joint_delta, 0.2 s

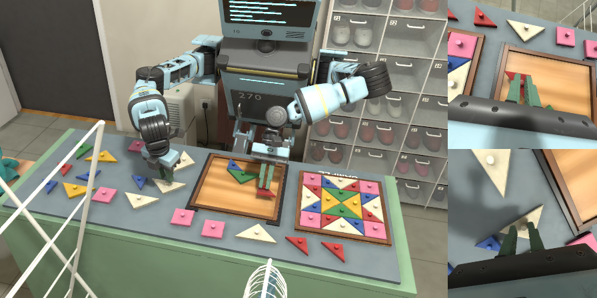R joints 128 24 -95 54 -77 99 -131, 635 -224 54, -15 5 -99, 32 95 0, 23. L joints 148 23 -118 103 -109 60 87, 613 87 72, 61 -3 -79, -4 -100 1, 10. Torso joints 354. Base. Camera 1488 163 858, -78 -18 -60, -24 97 1

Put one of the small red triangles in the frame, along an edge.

R493500500505497492504500 L483496494498478497516496 B500500500
